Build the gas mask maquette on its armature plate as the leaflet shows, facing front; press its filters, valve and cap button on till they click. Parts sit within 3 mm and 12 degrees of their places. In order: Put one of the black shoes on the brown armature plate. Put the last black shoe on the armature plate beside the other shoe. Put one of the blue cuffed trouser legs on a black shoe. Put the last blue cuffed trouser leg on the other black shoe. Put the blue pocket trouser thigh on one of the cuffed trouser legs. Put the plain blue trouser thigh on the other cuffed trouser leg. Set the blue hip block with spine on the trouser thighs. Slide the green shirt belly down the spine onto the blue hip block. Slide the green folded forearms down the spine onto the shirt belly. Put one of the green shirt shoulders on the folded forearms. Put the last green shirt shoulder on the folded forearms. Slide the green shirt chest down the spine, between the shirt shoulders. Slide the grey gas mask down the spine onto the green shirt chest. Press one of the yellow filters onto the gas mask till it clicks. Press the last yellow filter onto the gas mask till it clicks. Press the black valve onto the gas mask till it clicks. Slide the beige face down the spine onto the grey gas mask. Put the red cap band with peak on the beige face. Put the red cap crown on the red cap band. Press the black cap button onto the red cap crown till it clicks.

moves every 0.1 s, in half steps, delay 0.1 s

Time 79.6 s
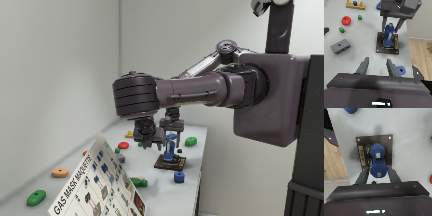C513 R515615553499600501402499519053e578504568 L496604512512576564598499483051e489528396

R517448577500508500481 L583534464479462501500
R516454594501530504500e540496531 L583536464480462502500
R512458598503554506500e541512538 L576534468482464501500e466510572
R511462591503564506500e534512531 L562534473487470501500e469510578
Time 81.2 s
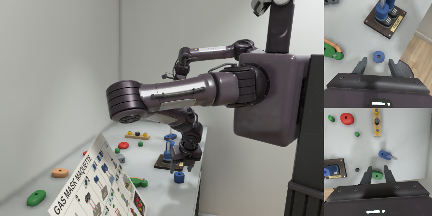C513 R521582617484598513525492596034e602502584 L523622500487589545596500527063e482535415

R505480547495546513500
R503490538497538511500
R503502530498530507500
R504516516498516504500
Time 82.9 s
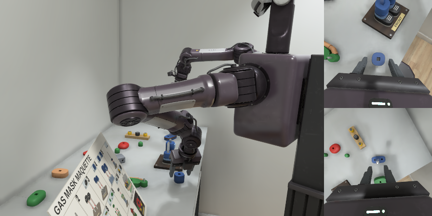C513 R521582630480597516564500577034e602506585 L523628503487588545596500527063e481538418

L500520508500500500460
L501506501500500500460
hold
L501500499
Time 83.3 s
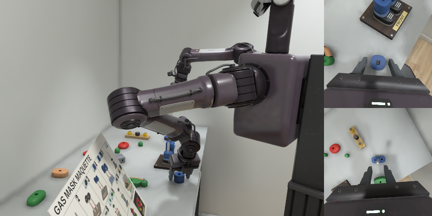C513 R521582630480597516564500577034e602506585 L523632505487588545596500527058e481540420

L500500500500500500460
L500500500500500500490
L501500499500500500490
L501500499500500500490
hold
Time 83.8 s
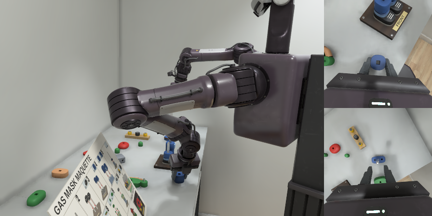C513 R521582630480597516564500577034e602506585 L523632505487588545596500527039e481540420

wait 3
L500474503500502500500
L497448508500506500500
L486430526499516501500e491460514
L476422544497528500500e492448521
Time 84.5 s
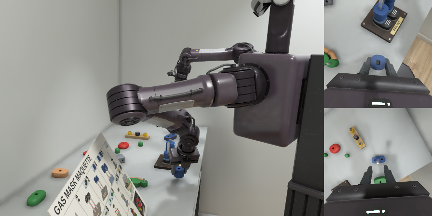C513 R521582630480597516564500577034e602506585 L522625506489588546597500524039e481538419

L469420558497534500500e491448522
L468422562500536500500e494452520
L471428557500534500500e496464520
L474436551500530500500e498472521
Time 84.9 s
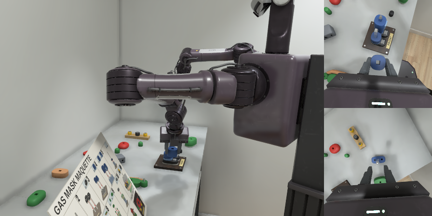C513 R521582630480597516564500577034e602507585 L515608519501589546600500498039e479527423

L480448546503524500500e498478521
L483462540503520500500
L493484534503514500500
L499504525
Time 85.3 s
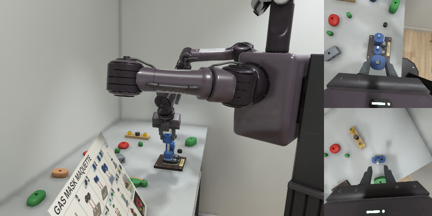C513 R521582630480597516564500577034e602506585 L510598529509588546598500481039e479522428

L502508514
L501502501500500500500
hold
hold
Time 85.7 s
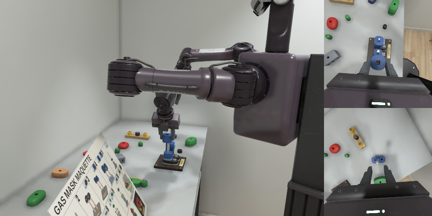C513 R521582630480597516564500577034e602506585 L510599532510588546598500479039e479522431

hold
hold
L508504523
L511508544500498500500
L512514546
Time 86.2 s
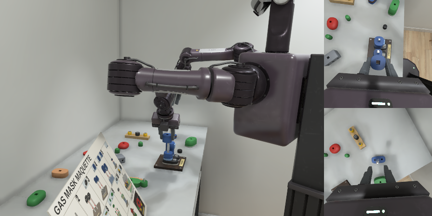C513 R521582630480597516564500577034e602506585 L511599533510588546598500479039e479522433

R503500500 L510520534500498500500
L505522517
L501520504
L500512497
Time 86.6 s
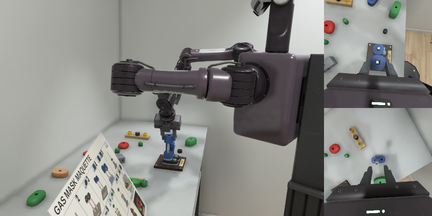C513 R521583630480597516564500577034e602506585 L512604542509588546598500481039e479525442

hold
hold
hold
L501516499
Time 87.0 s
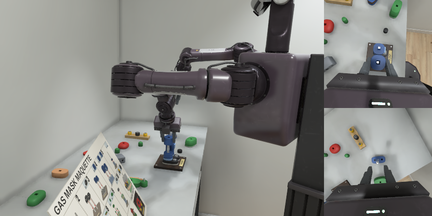C513 R521582630480597516564500577034e602506585 L512606541509588546598500481039e479525442

L501534499
L501538499
L501532499
L503524497
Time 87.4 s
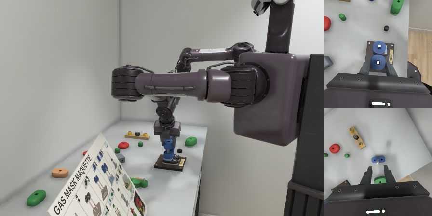C513 R521582630480597516564500577034e602506585 L512612541509588546598500481039e479528443

L501518499
L501508499
Le501496507
hold
